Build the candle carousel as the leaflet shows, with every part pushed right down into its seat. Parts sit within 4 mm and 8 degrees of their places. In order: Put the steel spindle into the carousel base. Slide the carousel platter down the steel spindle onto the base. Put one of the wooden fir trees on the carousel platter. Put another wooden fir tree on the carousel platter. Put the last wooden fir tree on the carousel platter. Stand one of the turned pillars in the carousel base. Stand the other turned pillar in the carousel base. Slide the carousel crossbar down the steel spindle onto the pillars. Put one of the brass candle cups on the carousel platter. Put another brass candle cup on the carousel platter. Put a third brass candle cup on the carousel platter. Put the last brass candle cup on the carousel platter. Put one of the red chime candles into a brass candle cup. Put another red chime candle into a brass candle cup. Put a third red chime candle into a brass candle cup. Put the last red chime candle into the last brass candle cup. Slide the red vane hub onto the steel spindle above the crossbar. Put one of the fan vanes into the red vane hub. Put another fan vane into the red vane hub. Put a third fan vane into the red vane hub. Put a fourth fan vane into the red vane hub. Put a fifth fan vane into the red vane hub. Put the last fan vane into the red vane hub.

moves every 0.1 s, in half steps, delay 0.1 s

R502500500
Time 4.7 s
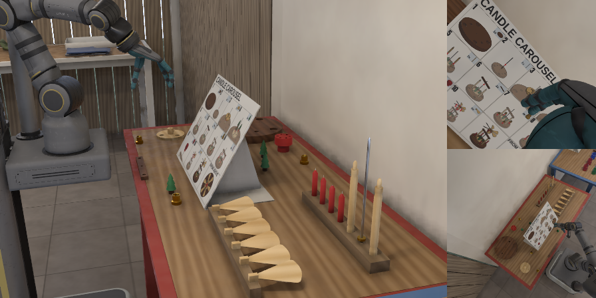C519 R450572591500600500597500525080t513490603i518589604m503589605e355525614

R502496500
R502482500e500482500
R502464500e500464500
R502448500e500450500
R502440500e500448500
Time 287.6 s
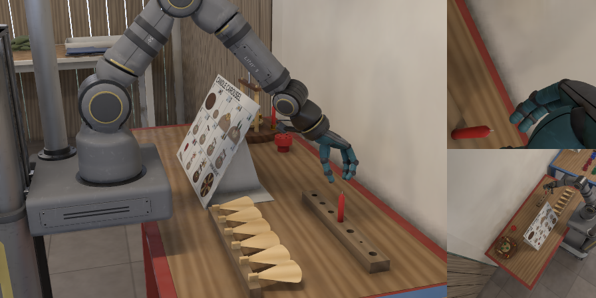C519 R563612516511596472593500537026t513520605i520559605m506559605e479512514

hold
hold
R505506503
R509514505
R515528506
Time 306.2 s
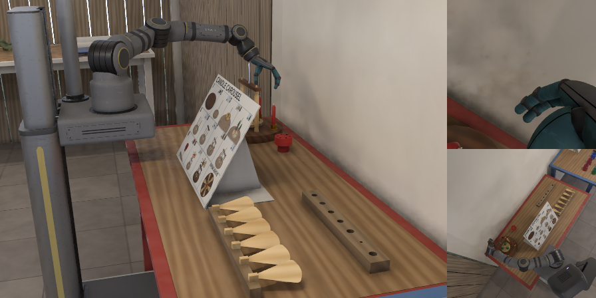C519 R541603720499598482599499485067t513500605i520580606m505579605e444550696

R534436394508538499500e518474481
R527440389508540497500
R518458384508540497500
R513476379508542497500
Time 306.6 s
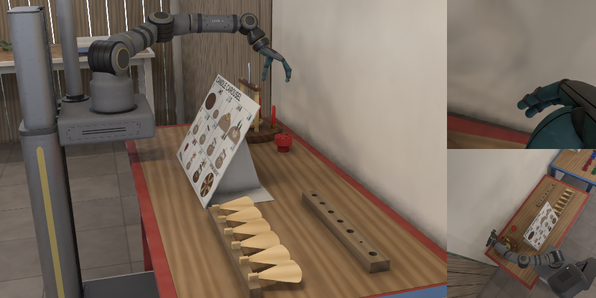C519 R546592700497599488592499462074t512496605i520583606m505583605e447545693

R507506380510542497500
R504534384508542497500
R501562393507540495500
R498580401507540495500e516538502
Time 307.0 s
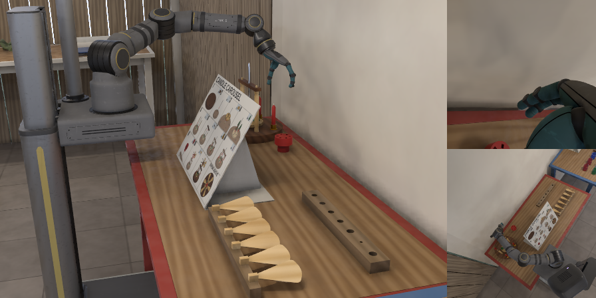C519 R547597679496600495579500439074t512496605i520583606m505583605e449544691

R496592412505538495500
R495598420505534495500
R494600430503528495500
R496594444503520495500
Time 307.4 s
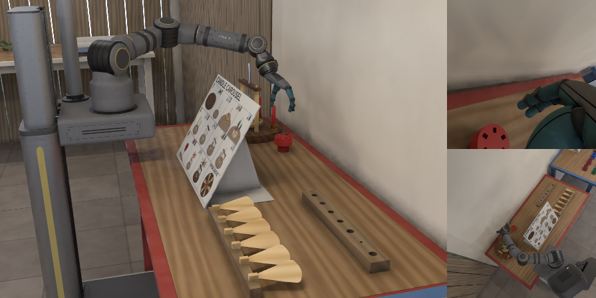C519 R547614664499600499564500423074t512496605i520583606m505583605e452553691

R497572462502512498500
R497548478
R499526490
hold
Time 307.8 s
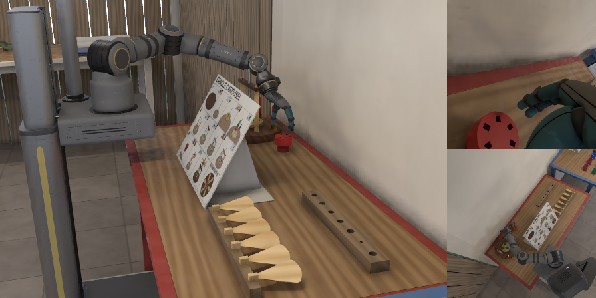C519 R546625660500600500559500420074t512496605i520583606m505583605e454557690

hold
hold
R503506495
R507516491t500502500i500498500m500497500
R509532489t500504500i500496500m500495500
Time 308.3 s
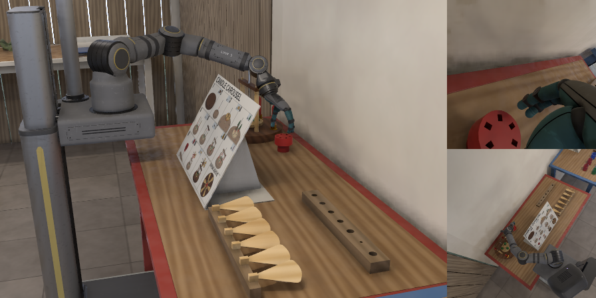C519 R547626659500600500559500420074t512496605i520583606m505583605e454558690

R507544489t500504500
R505542491t500503500i500497500
R503534495t500504500m500498500
R502518498t500501500m500499500
